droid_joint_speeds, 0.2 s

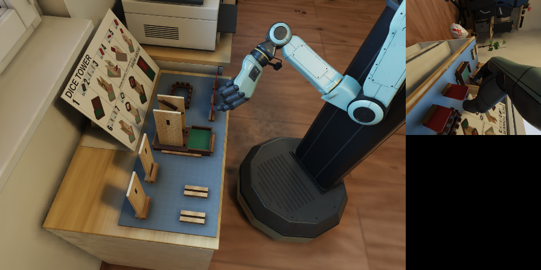R joints 63 -15 126 54 -91 -125, 391 -211 843, 61 -39 -70, 54 84 0, 40, tips 20 15 149, 20 97 150, 8 52 90, -13 48 79. Torso joints 619. Base. Camera 735 295 1527, -26 -49 -83, -90 44 3

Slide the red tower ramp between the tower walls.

[-0.06, 0.05, -0.18, -0.02, 0.12, -0.07, 0.67, 0.000, 0.009, 0.000, 0.000, -0.011, 0.000, 0.000, 0.000, 0.000, 0.000, 0.000, 0.000, 0.000, 0.000, 0.000, 0.00]
